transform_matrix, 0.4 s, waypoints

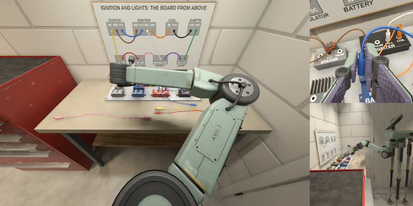R 789 121 143, 87 -1 -50, -13 -97 -21, 10. Base. Head 0 43. Camera 239 0 439, 73 0 -68, 0 -100 0
matrix: 0.478 -0.134 0.868 0.789 -0.251 -0.968 -0.011 0.121 0.842 -0.212 -0.496 0.143; gripper: 0.010
base: 0.000 0.000 0.000
head: 0.001 0.750

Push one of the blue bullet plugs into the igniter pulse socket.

matrix: 0.322 -0.019 0.946 0.883 -0.036 -0.999 -0.008 0.086 0.946 -0.032 -0.323 0.139; gripper: 0.000
